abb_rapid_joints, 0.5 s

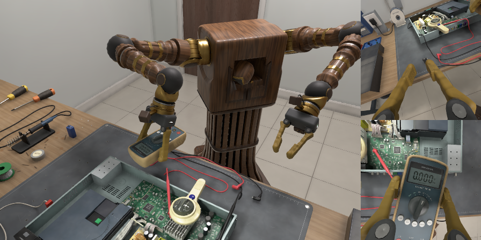R joints -46 118 -130 98 84 86 89, 496 -468 108, 22 -35 -91, -85 -52 -1, 88. L joints 115 10 57 81 101 8 21, 611 -110 121, 50 -72 -49, -82 -57 0, 24. Torso joints 211. Camera 1122 -504 644, -80 16 -58, 22 97 -3
T_ROB_R: MoveAbsJ [-45.9,118.1,-129.7,98.0,83.9,86.2,89.0], vmax, fine, tool0;
T_ROB_R: g_MoveTo 88.5;
T_ROB_L: MoveAbsJ [115.3,9.7,57.5,80.9,100.8,8.4,21.0], vmax, fine, tool0;
T_ROB_L: g_MoveTo 24.1;
Set_torso [211.3];

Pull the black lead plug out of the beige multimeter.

T_ROB_R: MoveAbsJ [-42.8,101.6,-126.7,89.6,77.1,86.3,60.4], vmax, fine, tool0;
T_ROB_R: g_MoveTo 79.2;
T_ROB_L: MoveAbsJ [116.5,9.0,55.6,81.2,100.0,7.0,23.4], vmax, fine, tool0;
